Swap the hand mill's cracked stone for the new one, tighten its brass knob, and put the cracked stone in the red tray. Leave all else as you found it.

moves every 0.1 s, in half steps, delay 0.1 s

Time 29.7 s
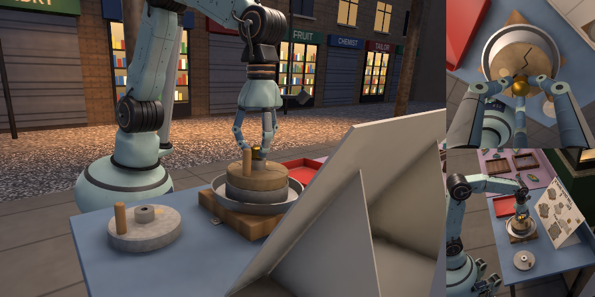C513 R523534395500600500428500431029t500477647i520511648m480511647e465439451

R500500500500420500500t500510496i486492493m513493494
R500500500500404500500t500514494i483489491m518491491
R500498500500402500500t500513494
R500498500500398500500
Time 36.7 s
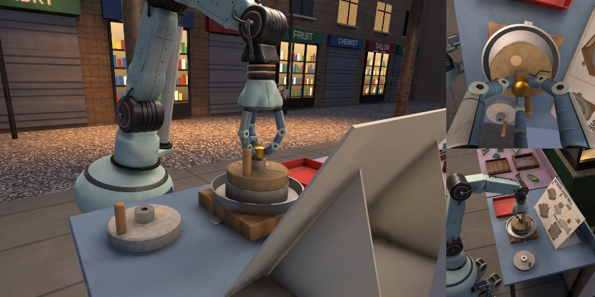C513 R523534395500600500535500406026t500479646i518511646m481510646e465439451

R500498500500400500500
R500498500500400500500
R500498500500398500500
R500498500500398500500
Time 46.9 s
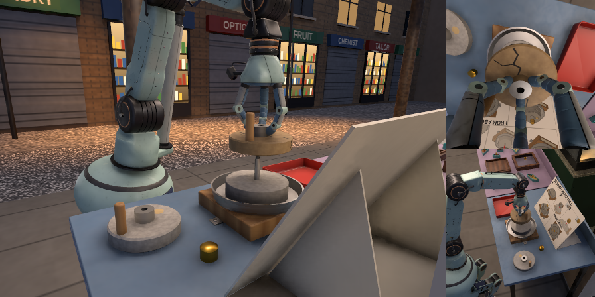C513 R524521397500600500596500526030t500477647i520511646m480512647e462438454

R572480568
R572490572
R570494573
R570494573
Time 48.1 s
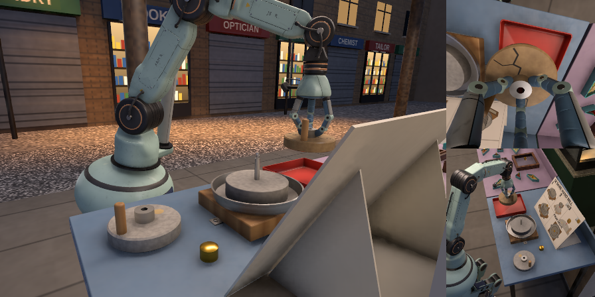C513 R564533437499600500597500525030t500477647i520511646m480512647e482446457

R500556502
R498536500
R496514498
hold
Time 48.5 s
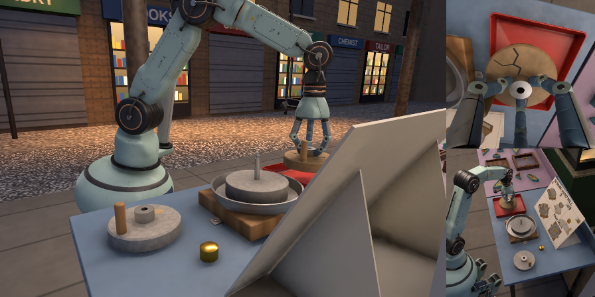C513 R565546437500600500597500525030t500477647i520511646m480512647e486449456

R498492500
hold
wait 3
R498490500
hold
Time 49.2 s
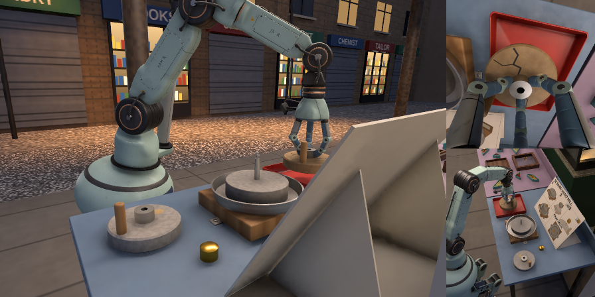C513 R564546437500600500597500525030t500477647i520511646m480512647e486449456

hold
R498492500m529481481
hold
R506496503
R521500508
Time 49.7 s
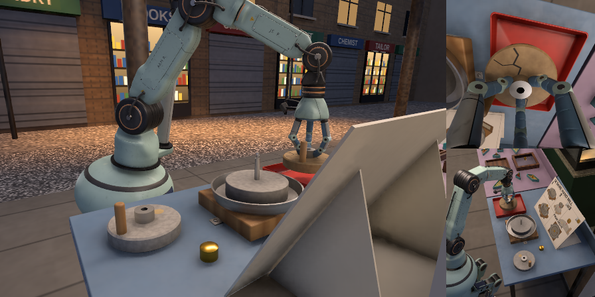C513 R564546437500600500597500525030t500477647i520512646m479511647e486449456

R527516510
R523536506
R512546503
R504540502
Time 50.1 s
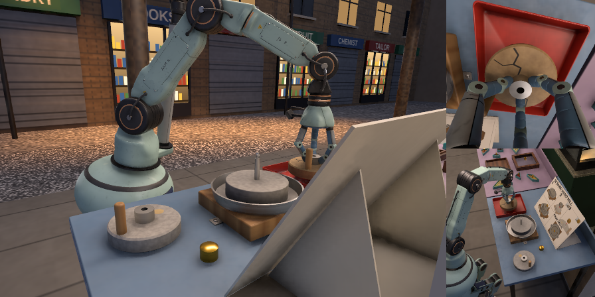C513 R570553439500600500597500525030t500477647i520512646m479512647e491453455

R498526502
R498510500
R498500500
hold
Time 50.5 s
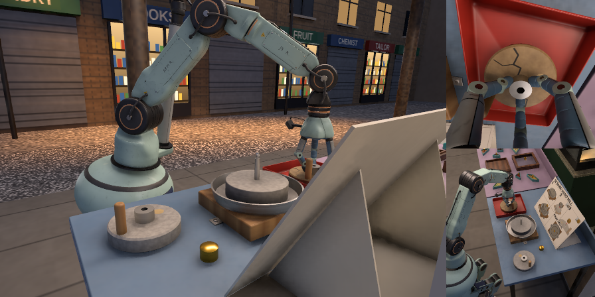C513 R570559439500600500597500525030t500477647i520512646m479511647e494455455

hold
R500502500t500512495i486491493m516490492
R500500500t500499500i499500500m501500500
R498498500t500498500i502501500m498501500
R498494500t500496500i503502500m497502500
R498478500t500490499i509505499m491505499
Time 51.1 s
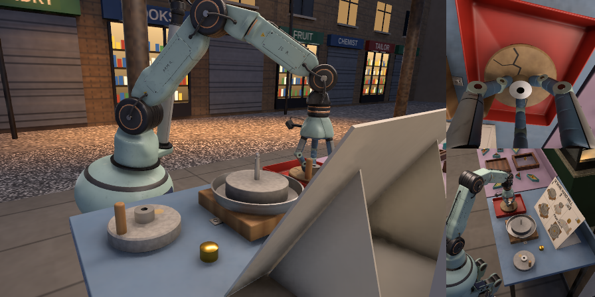C513 R570559439500600500597500525034t500475647i521513647m478513647e494455455

R500456500t500486500i514508500m487508499
R500434498t500489500i510506500m490506499
R494418495m495503500
R470416482i501500500
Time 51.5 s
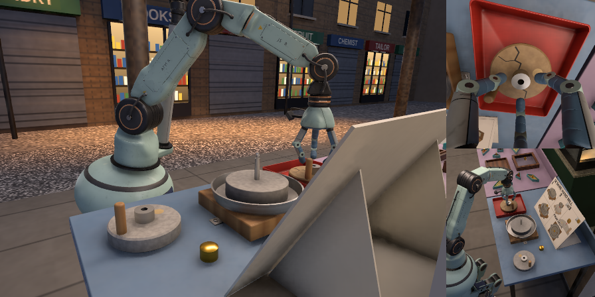C513 R570550439500600500597500525059t500463647i532519646m467519647e491453456

R447422466
R430436454
R419450446
R413464443
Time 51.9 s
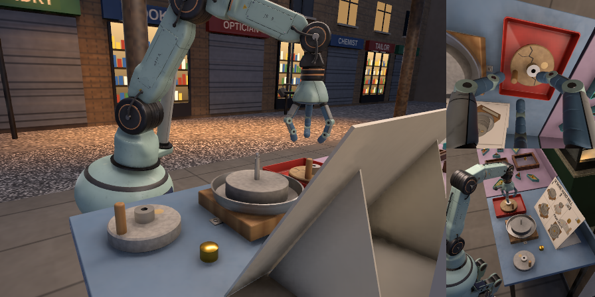C513 R560533432501600500597499525061t500461647i533519646m466519647e479445456

R409474441
R407484439
R407492437
R407498437498502502500
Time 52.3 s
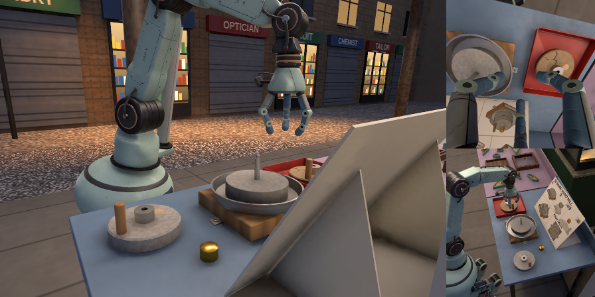C513 R540527419501600501597499525061t500461647i533519646m466519647e466438457

R409500437
R407500437
R409500439
R407500437
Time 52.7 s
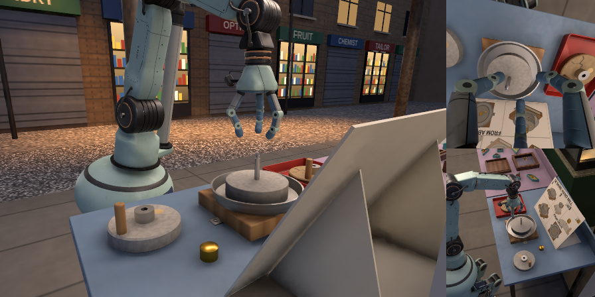C513 R520527406501600500597499525061t500461647i533519646m466519647e457436459

R407502437
R407506437
R407512437
R411520439498502502500
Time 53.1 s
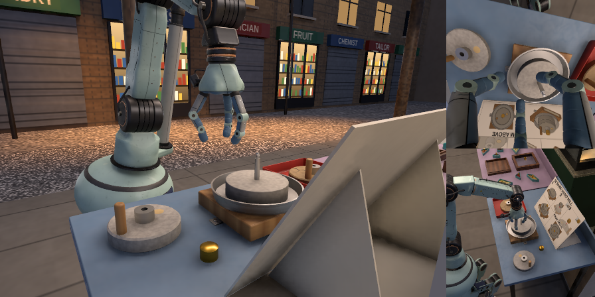C513 R500527392501600501597499525061t500461647i533519646m466519647e454435460

R411530439
R413540441
R417548445
R426550450
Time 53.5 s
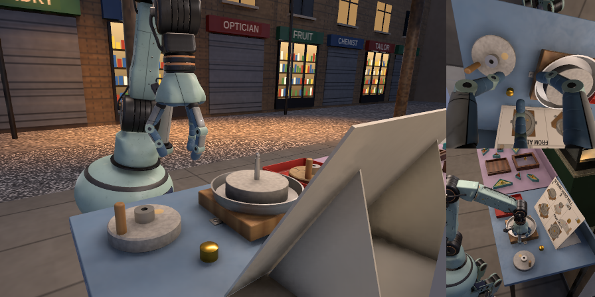C513 R481533379501600501597499524061t500461647i533519646m466519647e455436455

R440546459
R455538470
R468528479
R483514489
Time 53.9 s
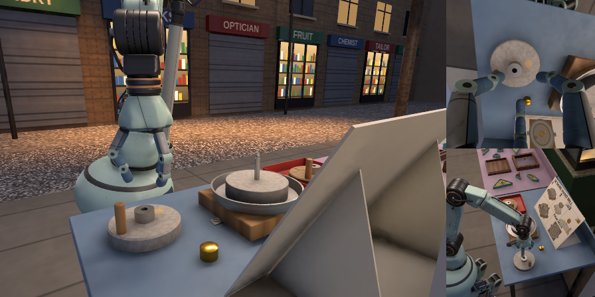C513 R467542370500600501597499524061t500461647i533519646m466519647e455438446

hold
hold
hold
hold
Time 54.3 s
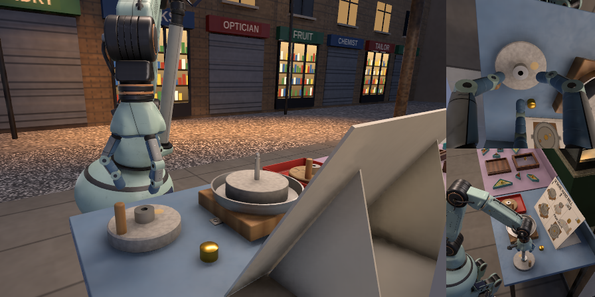C513 R465544369500600500597500524061t500461647i533519646m466519647e455439444

hold
R502502500
hold
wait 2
R498516500t500505500i496498500m505497500
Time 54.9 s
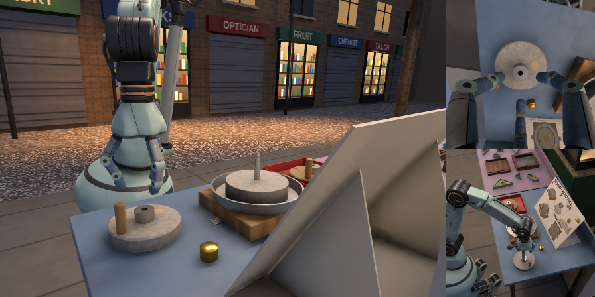C513 R465544369500600500597500524061t500461647i533519646m466519647e455439444

R498534500
R498548500t500505500i496498500
R498552500t500505500i496498500m505497500
R498548500t500505500i496498500m505497500
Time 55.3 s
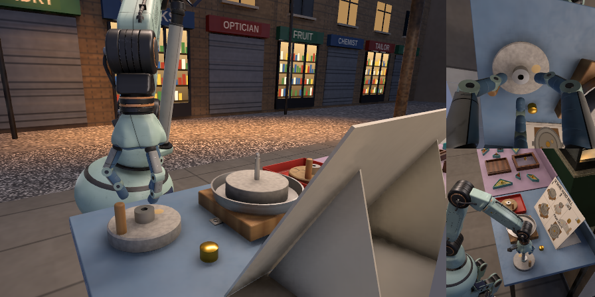C513 R465551369500600500597500524052t500466647i530517646m471517647e456440441

R500540500t500505500i496498500
R500526502t500505500i496498500m505497500
R500514500t500505500i496498500m505497500
R500506500t500505500i496498500
